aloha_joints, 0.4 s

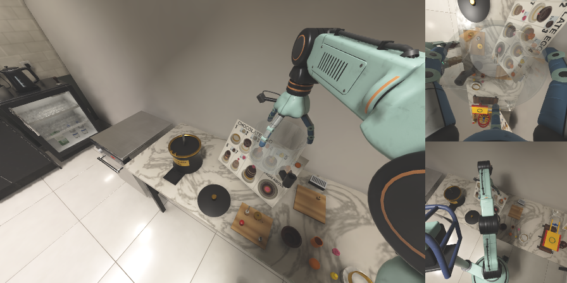R joints -29 25 56 -4 93 52, 488 249 431, -1 -1 -100, 92 -40 0, 142, tips 0 -92 140, 77 44 141, -78 44 141. Torso joints 269. Base. Camera 45 253 744, 63 38 -68, 52 -86 0
[-0.499, 0.430, 0.973, -0.072, 1.620, 0.906, 1.00, 0.000, -0.092, 0.140, 0.077, 0.044, 0.141, -0.078, 0.044, 0.141, 0.269, 0.000, 0.000, 0.000]

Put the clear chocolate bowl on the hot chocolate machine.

[-0.501, 0.434, 0.964, -0.073, 1.627, 0.907, 1.00, -0.001, -0.053, 0.149, 0.045, 0.019, 0.149, -0.042, 0.016, 0.149, 0.269, 0.004, 0.061, 0.002]
